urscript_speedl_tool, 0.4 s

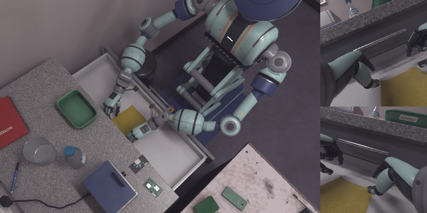R -117 1382 515, 0 84 -54, -67 -40 -63, 18, tips 16 24 124, 15 70 125, 6 44 74, -10 40 66. L -21 1379 407, -46 88 -8, 67 41 62, 18, tips 15 -24 125, 15 -70 126, 6 -43 74, -10 -40 66. Camera 1438, 9 92 39, 100 -10 0

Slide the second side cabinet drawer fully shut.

speedl(in_tool([0.003, -0.002, -0.010, -0.02, 0.00, -0.01]), a=5) # right
rq_move(207) # right
set_thumb([0.000, 0.000, 0.000]) # right
set_index([0.000, 0.000, 0.000]) # right
set_middle([0.000, 0.000, 0.000]) # right
set_ring([0.000, 0.000, 0.000]) # right
speedl(in_tool([0.002, 0.002, -0.010, 0.02, 0.00, 0.01]), a=5) # left
rq_move(209) # left
set_thumb([0.000, 0.000, 0.000]) # left
set_index([0.000, 0.000, 0.000]) # left
set_middle([0.000, 0.000, 0.000]) # left
set_ring([0.000, 0.000, 0.000]) # left
